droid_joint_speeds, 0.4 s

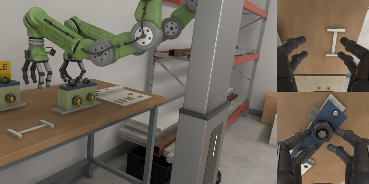R joints -37 37 10 61 127 138 125, 521 134 147, 0 0 -100, 77 64 0, 49, tips 18 -32 147, 18 33 147, -18 17 143, -18 -17 143. L joints 21 -4 56 63 115 154 95, 487 352 164, -1 0 -100, -100 -1 1, 70, tips 18 43 146, 18 -43 146, -18 -43 146, -18 43 147. Torso joints 836. Base. Camera -428 957 426, 54 -80 -25, -81 -58 9

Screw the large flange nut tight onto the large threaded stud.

[-0.03, 0.07, 0.11, -0.28, 0.15, -0.21, -1.94, 0.60, 0.000, 0.004, 0.000, 0.000, -0.004, 0.000, 0.000, 0.011, 0.004, 0.000, -0.013, 0.003, 0.00, 0.00, 0.00, 0.00, 0.00, 0.00, 0.00, 0.45, 0.000, 0.000, 0.000, 0.000, 0.000, 0.000, 0.000, 0.000, 0.000, 0.000, 0.000, 0.000, 0.000, 0.000, 0.000, 0.000]
